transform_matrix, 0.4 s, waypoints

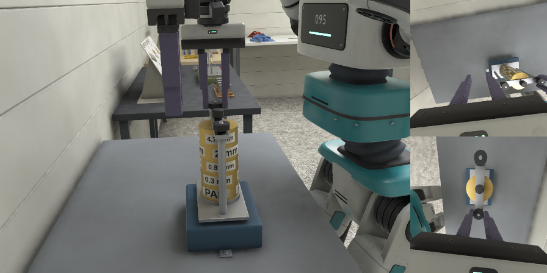R 413 45 260, 0 0 -100, 96 -29 0, 30. L 534 270 327, 0 0 -100, -18 -98 0, 44. Base. Camera 611 837 473, -20 -92 -34, -97 23 -4
right matrix: 0.289 0.957 -0.003 0.413 0.957 -0.289 0.001 0.045 0.000 -0.003 -1.000 0.260; gripper: 0.030
left matrix: 0.984 -0.181 -0.003 0.534 -0.181 -0.984 -0.002 0.270 -0.002 0.003 -1.000 0.327; gripper: 0.044
base: 0.000 0.000 0.000

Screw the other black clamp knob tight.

right matrix: 0.300 0.954 -0.003 0.413 0.954 -0.300 0.000 0.045 -0.001 -0.003 -1.000 0.260; gripper: 0.045
left matrix: 0.984 -0.181 -0.002 0.534 -0.181 -0.984 -0.002 0.269 -0.002 0.003 -1.000 0.327
